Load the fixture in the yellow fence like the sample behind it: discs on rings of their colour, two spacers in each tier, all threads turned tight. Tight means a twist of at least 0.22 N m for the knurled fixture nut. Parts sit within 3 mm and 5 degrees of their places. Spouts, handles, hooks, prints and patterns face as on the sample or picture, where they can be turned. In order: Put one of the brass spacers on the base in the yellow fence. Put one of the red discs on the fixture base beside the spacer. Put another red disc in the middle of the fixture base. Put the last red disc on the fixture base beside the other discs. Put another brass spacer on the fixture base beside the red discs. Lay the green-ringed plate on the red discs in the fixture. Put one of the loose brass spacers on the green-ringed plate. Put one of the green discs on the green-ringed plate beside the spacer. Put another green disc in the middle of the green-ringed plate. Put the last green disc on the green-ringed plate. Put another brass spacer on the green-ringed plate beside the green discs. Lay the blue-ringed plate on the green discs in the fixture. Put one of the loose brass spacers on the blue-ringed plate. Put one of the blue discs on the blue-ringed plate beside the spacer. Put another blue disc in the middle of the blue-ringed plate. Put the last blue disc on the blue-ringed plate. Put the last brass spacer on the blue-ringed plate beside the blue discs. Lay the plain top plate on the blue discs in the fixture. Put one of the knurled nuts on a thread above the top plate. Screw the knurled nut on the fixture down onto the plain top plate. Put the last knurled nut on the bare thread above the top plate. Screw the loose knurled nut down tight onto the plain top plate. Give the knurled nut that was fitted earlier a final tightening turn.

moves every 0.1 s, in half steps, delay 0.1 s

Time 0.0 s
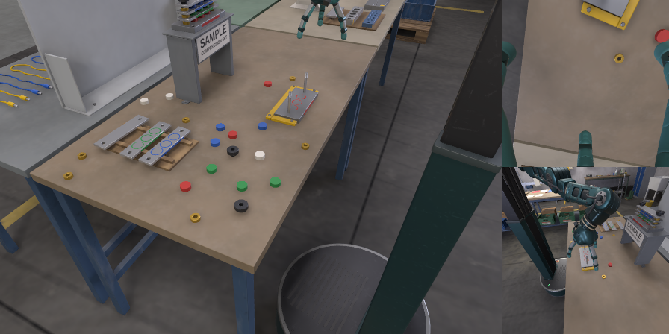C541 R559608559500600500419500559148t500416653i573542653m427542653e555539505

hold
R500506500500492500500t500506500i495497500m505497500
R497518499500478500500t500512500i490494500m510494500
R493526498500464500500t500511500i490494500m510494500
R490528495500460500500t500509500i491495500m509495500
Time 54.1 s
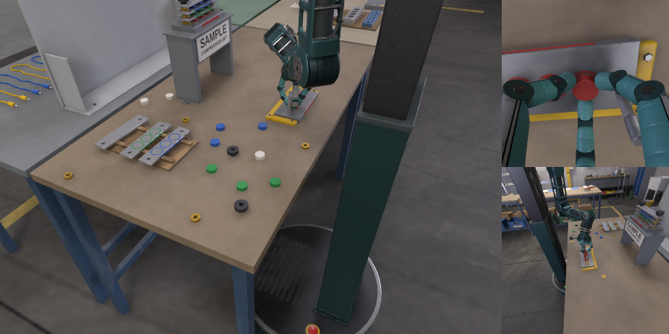C541 R533651511500600500411500454024t500480652i518510652m482510652e535586439

R501502502500498500500t500499500i501500500m499500500
Rt500499500i501501500m499501500
R500500500t500498500i502501500m498501500
Rt500497500i502501500m498501500
Rt500497500i503501500m497501500
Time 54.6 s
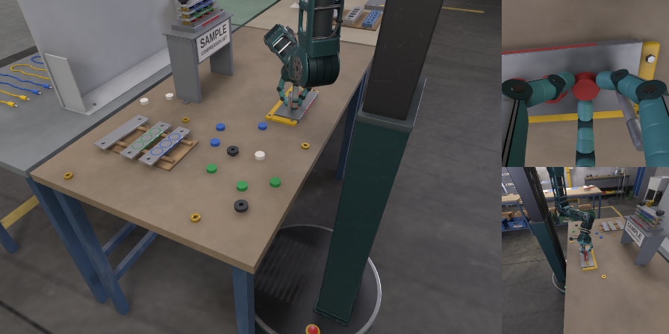C541 R533652511500600500412500453030t500477652i520511653m480512653e535586439

hold
R500496500
R500478500t500499500
R500458500t500501500i499500500m501500500
R500434500t500501500
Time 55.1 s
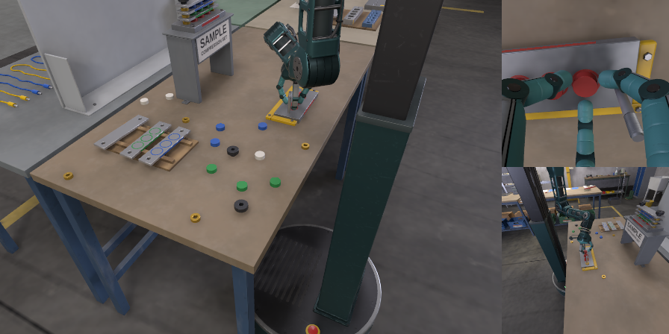C541 R533649511500600500412501453034t500475653i522513653m478513653e535586439

R501422502
R500430513
R502452529498496501500
R505474558498494501500
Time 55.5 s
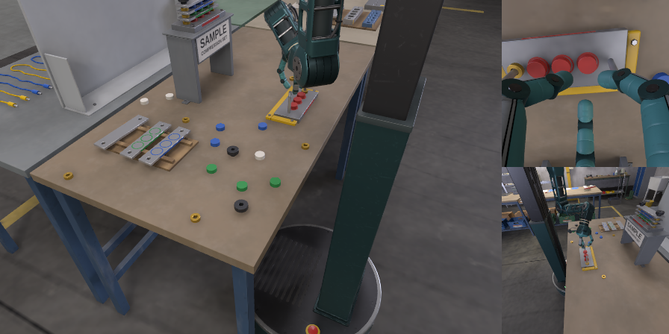C541 R533635513500600501412501453032t500476653i521512653m479512653e535586440

R509488586500490500500
R509496605500488500500
R509500610500488500500
R510502612500488500500
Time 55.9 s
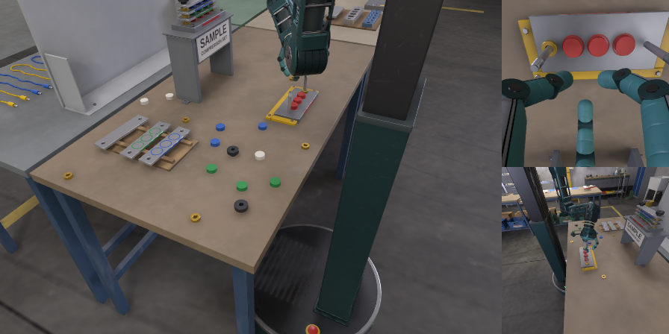C541 R535633530500600499415500447032t500476653i521512653m479512653e531586454

R511506611502488499500
R511508609502488499500
R509512610502488499500
R509518603502488499500
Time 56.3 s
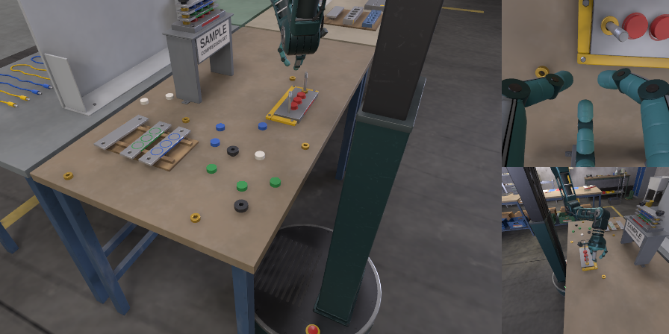C541 R537634553500600499420499440032t500476653i521512653m479512653e530582475

R507524593502488499500
R505534566
R503542537503496501500
R500546513
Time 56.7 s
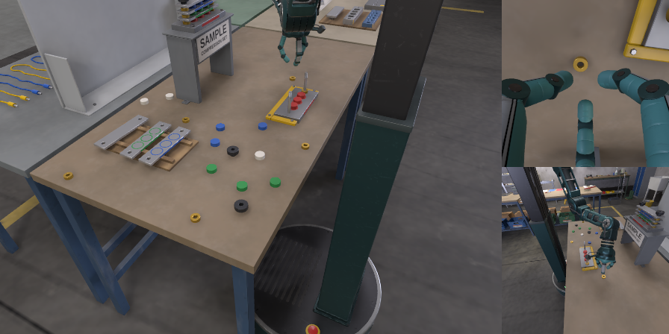C541 R539640570500600499424499435032t500476653i521512653m479512653e529574493

R499542503
R499528498
hold
hold
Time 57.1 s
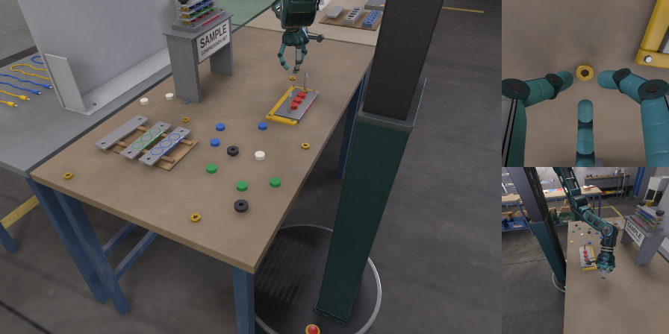C541 R539647571500600500425500434032t500476653i521512653m479512653e529571496

hold
R500512500
R500524500
R501536502
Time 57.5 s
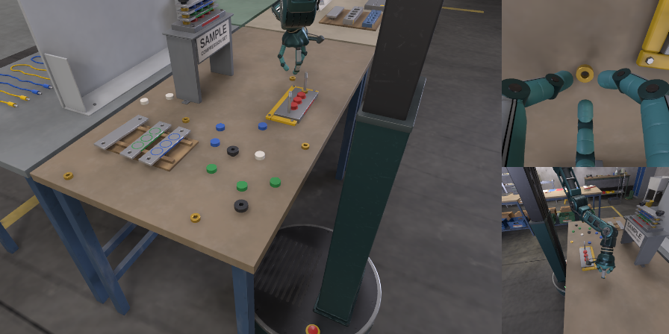C541 R539649571500600500425500434032t500476653i521512653m479512653e529571496

R501538502t500503500i497498500m503498500
R501532502t500505500i495497500m505497500
R500522500t500505500
R500512500t500505500i495497500m505497500
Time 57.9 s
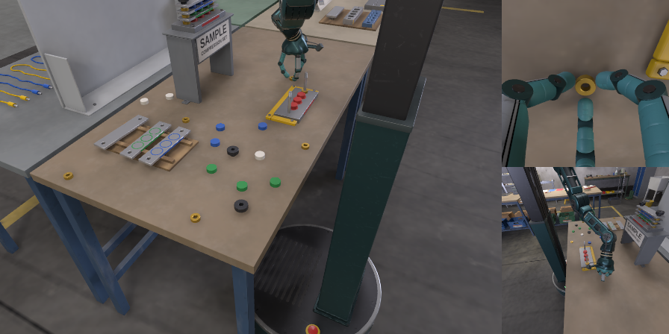C541 R539656571500600500425500434025t500479653i518510653m482511653e529568500

Rt500505500i495497500m505497500
Rt500501500i499499500m501499500
R500502500499500498500t500503498i495497497m505497497
Rt500506497i492496495m508495495
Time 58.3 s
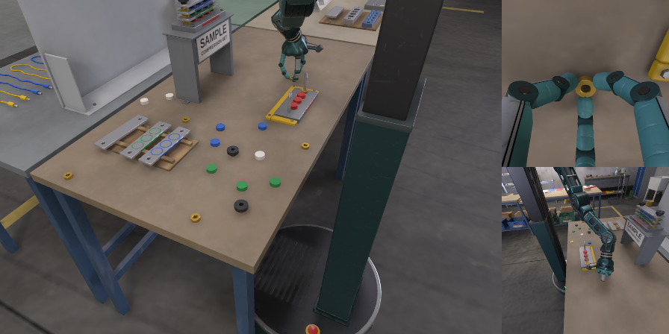C541 R539656571500600500425500434021t500482653i516509653m484509654e529567502

Rt500506497
R499496498i493496497m507496497
R499480498
R498460494
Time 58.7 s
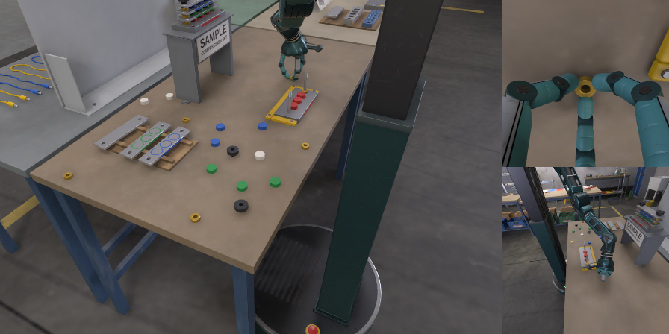C541 R539656571500600500425500434019t500482652i515509652m484509652e529567502

R495444476500504500500
R493440453500508500500
R491442429500512500500
R488444411498516501500
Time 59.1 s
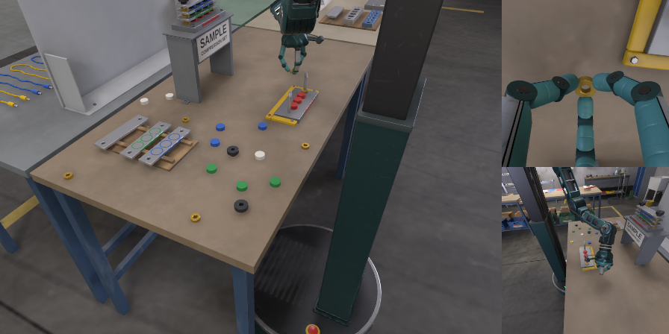C541 R538645565501600501422501437019t500482652i515509652m484509653e529575491

R485448397498518501500
R483452391498520501500
R484458389498520501500
R485462390498520501500
